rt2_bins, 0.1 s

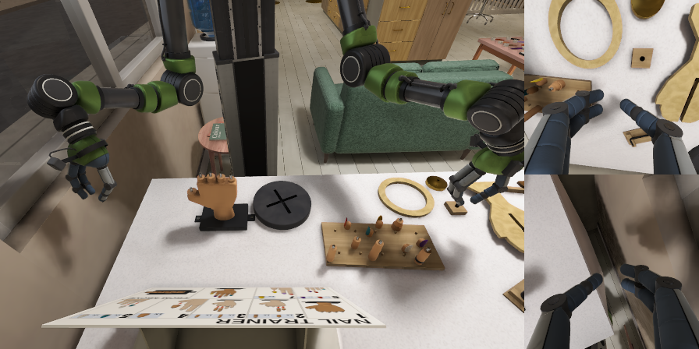R 400 -508 128, 20 -28 -94, -51 -85 14, 25, tips 0 -21 146, 12 20 146, -12 20 146. L 661 367 116, 3 -10 -99, 33 94 -9, 23, tips 0 20 145, 12 -19 146, -12 -19 146. Camera 920 -194 584, -70 16 -69, 26 97 -3

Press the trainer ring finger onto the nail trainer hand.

0 123 135 133 142 127 108 203 128 128 128 128 128 128 128 128 128 135 114 129 130 128 106 208 128 128 128 128 128 128 128 128 128
